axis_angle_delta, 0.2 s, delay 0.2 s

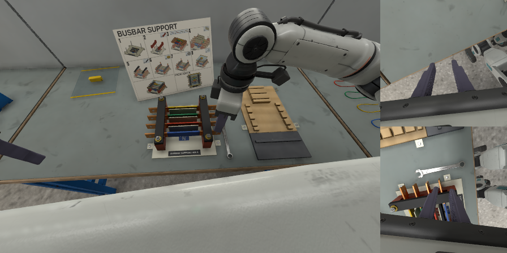R 358 -137 109, 0 0 -100, -91 42 0, 27. L 310 390 141, 0 0 -100, -39 -92 0, 41. Base. Camera 138 -9 472, 52 -7 -85, -14 -99 0

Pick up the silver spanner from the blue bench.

right position: 1.1 -2.1 -0.7; rotation: -0.01 0.00 1.00 45.1
left position: 0.0 0.0 0.0; rotation: 0.71 0.70 0.06 0.1
base: 0.0 0.0 0.0
